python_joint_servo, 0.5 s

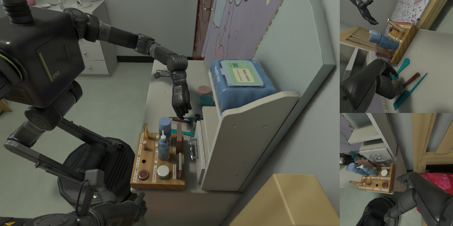R joints 104 77 -105 88 -53 66 -158, 446 -351 164, -41 67 -62, 87 7 -49, 96, tips 15 -12 123, 21 106 124, 4 106 125, -13 107 122, -28 104 102. L joints 64 33 -63 89 77 -58 -53, 552 66 59, 35 0 -94, 2 100 1, 17, tips 15 -24 124, 15 -70 126, 7 -43 74, -10 -40 66, -21 -39 60. Torso joints 233. Base. Camera 608 -510 639, -14 69 -71, 98 20 0
right.servo_j([1.807, 1.341, -1.838, 1.544, -0.917, 1.152, -2.761])
right.gripper.move(0.096)
right.move_thumb(0.015, -0.012, 0.123)
right.move_index(0.021, 0.106, 0.124)
right.move_middle(0.004, 0.106, 0.125)
right.move_ring(-0.013, 0.107, 0.122)
right.move_little(-0.028, 0.104, 0.102)
left.servo_j([1.117, 0.570, -1.097, 1.555, 1.347, -1.019, -0.920])
left.gripper.move(0.017)
left.move_thumb(0.015, -0.024, 0.124)
left.move_index(0.015, -0.070, 0.126)
left.move_middle(0.007, -0.043, 0.074)
left.move_ring(-0.010, -0.040, 0.066)
left.move_little(-0.021, -0.039, 0.060)
torso.move(0.233)
base.move(0.000, 0.000, 0.000)

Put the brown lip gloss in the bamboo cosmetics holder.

left.servo_j([1.103, 0.556, -1.093, 1.495, 1.392, -1.025, -0.972])
left.move_index(0.015, -0.069, 0.126)
left.move_middle(0.007, -0.043, 0.073)
left.move_little(-0.021, -0.039, 0.059)
